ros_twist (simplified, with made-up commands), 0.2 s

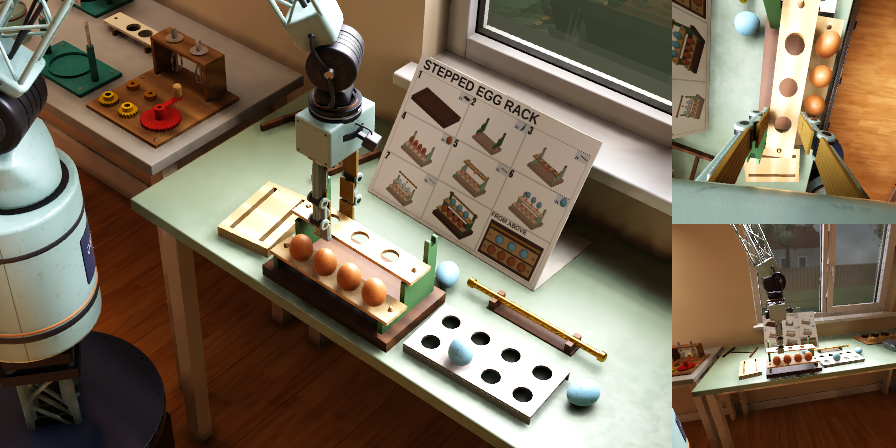R 602 -211 127, 1 0 -100, -79 -62 -1, 55. Base. Camera 321 -1685 1390, 14 75 -65, 98 -18 1

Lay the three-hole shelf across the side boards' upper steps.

twist: {linear: {x: 0.000, y: 0.000, z: -0.036}, angular: {x: 0.00, y: 0.00, z: 0.00}}
gripper: {position: 0.045}
cmd_vel: {linear: {x: 0.000, y: 0.000}, angular: {z: 0.00}}
